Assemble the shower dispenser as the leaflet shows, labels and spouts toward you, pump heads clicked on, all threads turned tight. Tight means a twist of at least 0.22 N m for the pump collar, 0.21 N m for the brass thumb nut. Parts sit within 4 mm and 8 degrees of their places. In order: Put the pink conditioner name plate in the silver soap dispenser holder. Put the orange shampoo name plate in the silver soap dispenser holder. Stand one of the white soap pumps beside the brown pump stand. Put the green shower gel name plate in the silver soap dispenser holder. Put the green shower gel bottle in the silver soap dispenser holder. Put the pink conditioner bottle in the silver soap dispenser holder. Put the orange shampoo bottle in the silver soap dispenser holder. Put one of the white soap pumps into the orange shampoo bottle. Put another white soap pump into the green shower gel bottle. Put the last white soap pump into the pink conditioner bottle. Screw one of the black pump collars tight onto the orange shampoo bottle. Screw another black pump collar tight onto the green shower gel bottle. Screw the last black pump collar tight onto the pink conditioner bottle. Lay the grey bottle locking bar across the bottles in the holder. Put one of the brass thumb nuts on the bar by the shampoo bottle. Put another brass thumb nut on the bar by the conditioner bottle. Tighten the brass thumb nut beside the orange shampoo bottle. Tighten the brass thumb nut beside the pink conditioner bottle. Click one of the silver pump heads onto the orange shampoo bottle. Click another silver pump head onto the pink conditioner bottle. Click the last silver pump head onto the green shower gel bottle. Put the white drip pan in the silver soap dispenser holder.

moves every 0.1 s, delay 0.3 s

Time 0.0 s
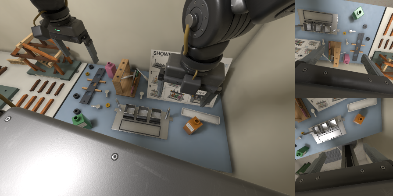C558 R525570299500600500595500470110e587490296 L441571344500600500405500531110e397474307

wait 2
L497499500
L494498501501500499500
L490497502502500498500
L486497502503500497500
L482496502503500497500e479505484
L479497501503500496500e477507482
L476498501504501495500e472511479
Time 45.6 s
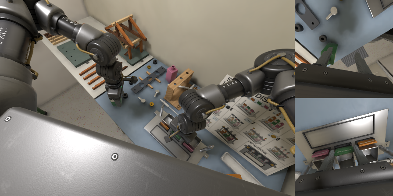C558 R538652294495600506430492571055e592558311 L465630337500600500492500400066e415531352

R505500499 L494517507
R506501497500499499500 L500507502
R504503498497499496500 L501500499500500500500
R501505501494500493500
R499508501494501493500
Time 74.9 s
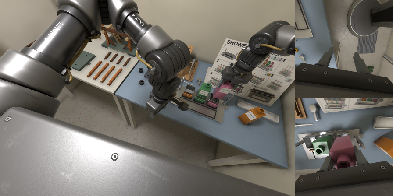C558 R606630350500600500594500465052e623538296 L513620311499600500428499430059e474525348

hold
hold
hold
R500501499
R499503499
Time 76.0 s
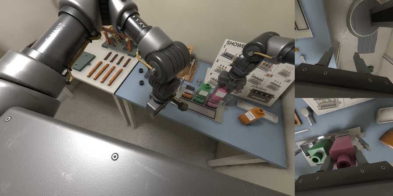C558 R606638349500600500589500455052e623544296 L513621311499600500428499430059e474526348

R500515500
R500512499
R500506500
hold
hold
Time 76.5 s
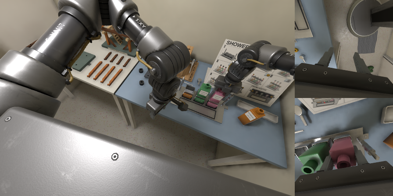C558 R606646349500600500590500455052e622549297 L513621311499600500428499430059e474526348

R500500500500500500514
hold
hold
hold
hold
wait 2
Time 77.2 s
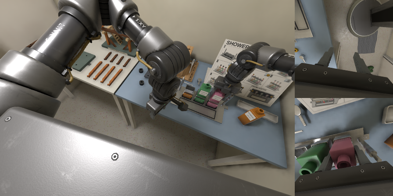C558 R606647349500600500590500455065e622550297 L513621311499600500428499430059e474526348

hold
R500498499
R500485499
R500469500500498500500
R500454501500492500500
R501446498500486500500e505461494
R512450490500482500500e513460485
R526461480500481500500
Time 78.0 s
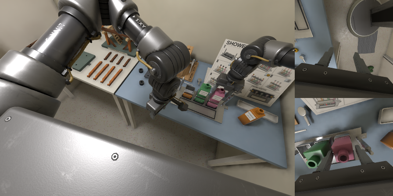C558 R606639349500600500591500458066e623547296 L513621311499600500428499430059e474526348

R539484471499481500500
R546504466499481500500
R549516463500481500500
R548518464500481500500
R546518465500481500500e524505467
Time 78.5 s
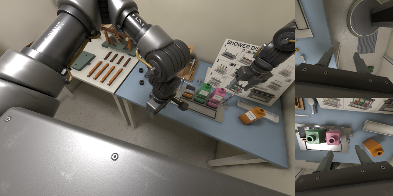C558 R618620340500600500599500489066e632530287 L514620311499600500428500430059e474525348

R543517467500482500500
R534516474500486500500
R525516481500490500500
R513510490500494500500
hold
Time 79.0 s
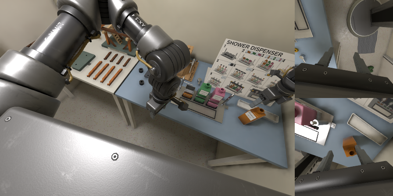C558 R641629322500600500598500522066e646533268 L513620311499600500428500430059e474525348

hold
R499499501
R500502500
R500514500499500499500
R500526500
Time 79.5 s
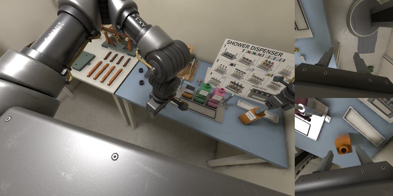C558 R646632318499600500596500529066e649535263 L513620311499600500428499430059e474525348

R499530500
R499527500
R500521500
R500515500
R500507500
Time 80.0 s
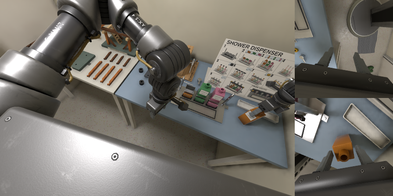C558 R646642318500600499596500529066e648540266 L513620311499600500428499430059e473525348

R500502500
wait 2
R499500499500501500497
hold
R500500500
R500499500500500500497
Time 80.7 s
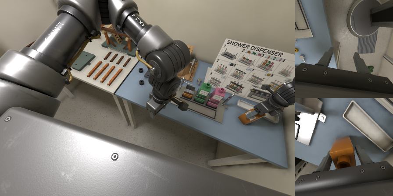C558 R646648318500600499596500529066e647545267 L513620311499600500428499430059e474525348

hold
R500500500500500500497
hold
R500500500500500500497
Re499497501
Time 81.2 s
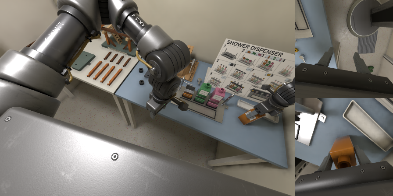C558 R646648318500600499596500528060e647545267 L513620311499600500428499430059e474525348

R500499500500500500497
hold
R500500500500500499497
hold
hold
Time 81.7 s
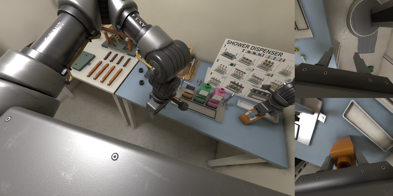C558 R646648318500600499596500528052e647544267 L513620311499600500428499430059e474525348

hold
hold
R489487500500500500497
R478472500
R467459501
R461452500e498470499
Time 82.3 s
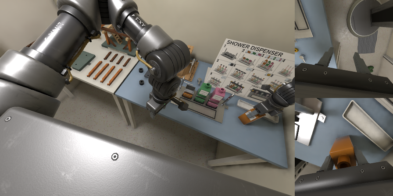C558 R646648318501600499596499528052e647544268 L513620311499600500428499430059e474525348

R458448501e495468502
R458448501e492468505
R459449500e490469506
R461452500e487465507
R467460500e486466507
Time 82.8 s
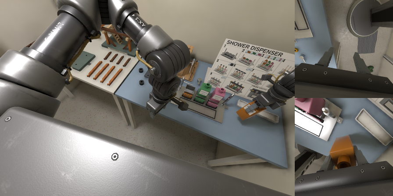C558 R630627319501600500596499528052e647532267 L513620311499600500428499430059e474525348

R475470500e488475506
R486484500e494487502
hold
hold
hold
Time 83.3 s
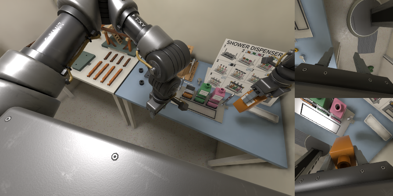C558 R612606319501600500596499528052e641516270 L513620311499600500428500430059e474525348

R499499500 B501500500
B507500500
B518500501
B532500501
B544500501
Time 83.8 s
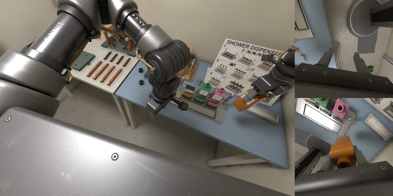C558 R611604319501600500596499528052e640515270 L513620311499600500428499430059e473525348

B554500501
B561500501
B565500501
B565500501
B563500501
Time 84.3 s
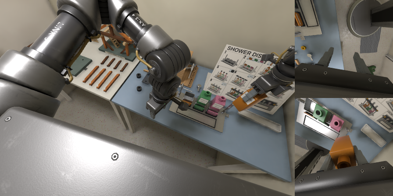C558 R611604319501600500596499528052e640515270 L513620311499600501428500430059e474525348

B557500501
B548500501
B537500501
B525500501
hold
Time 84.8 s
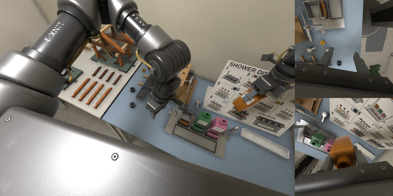C558 R611604319501600499596499528052e640515270 L513620311499600500428499430059e473525347

hold
hold
hold
hold
hold
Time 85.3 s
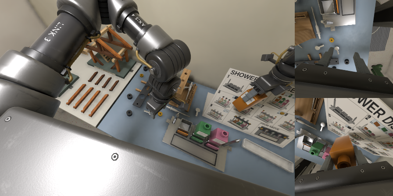C558 R610604319501600499596499528052e640515269 L513620311499600500428499430059e473525347

R485501498500495500500 L489500504
R467501493500490500500 L478499505
R450501490500486500500 L473499507
R441501489500483500500 L474500508
R438503489499482500500e471493531 L484501505
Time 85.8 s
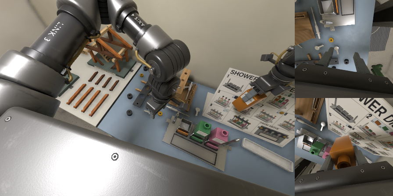C558 R608604318501600499595499531052e639515270 L512620312499600500428499430059e471525348

R438504488499481500500e464492534
R438503488500481501500e458494535
R438505487500481501500 L501499499
R444519488499481501500
R454535491499481501500
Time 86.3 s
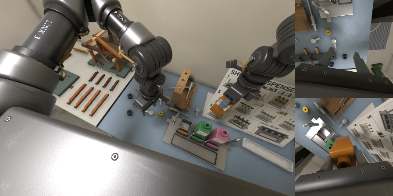C558 R580605313502600499582499557052e627512285 L503620314499600500428500430059e463525351

R473548496500482501500
R489553498500483501500e486542519
R499548498500487500500
R501536499500491500500
R500519499
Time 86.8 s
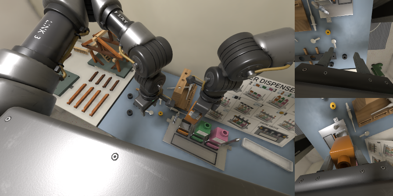C558 R554619309501600499558500582052e608521303 L503620315499600500428500430059e464525351

hold
R500500500
L500500500
R501500500
R501501499501500500500
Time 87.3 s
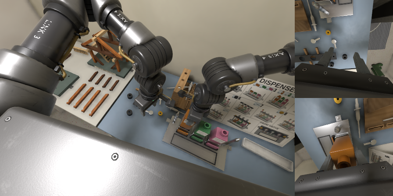C558 R553634308501600499546500589052e605534307 L503620315499600500428500430059e463525351

R501502498501499501500
R500504498
R500507499
R500511499
R500514500
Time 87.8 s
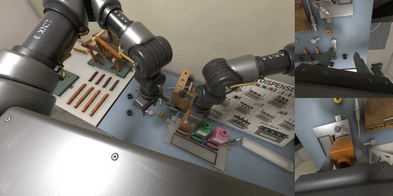C558 R553635308500600500545500589052e605534307 L503620315499600500428499430059e463525351

R500517500
R500517500
R500515499
R500511500
R500506500
